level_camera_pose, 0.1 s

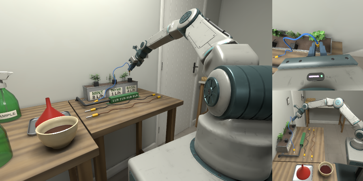R -47 69 981, -53 70 48, 67 0 74, 13. Base. Camera 1117, 0 24 97, 100 0 0
R488517495447570548567500574013 B500500500

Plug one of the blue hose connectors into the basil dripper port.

R489521496447569549567500574000
